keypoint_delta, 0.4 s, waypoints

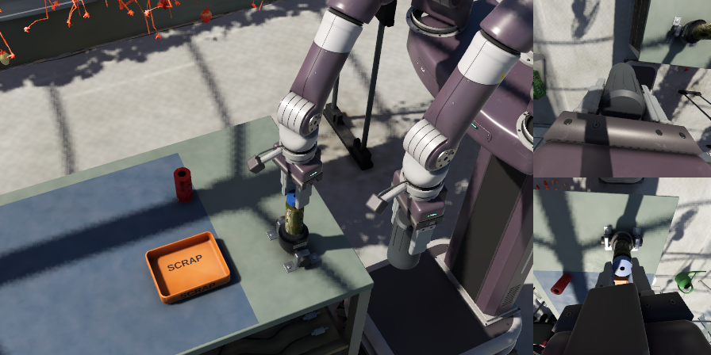R 61 1101 920, 0 100 0, 59 0 -81, 33. L 252 1014 761, 0 100 0, -32 0 95, 59. Base. Camera 1278, 0 75 66, 100 0 0

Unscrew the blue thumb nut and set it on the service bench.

R492482537525500498475501505 L501500500504499487495499513
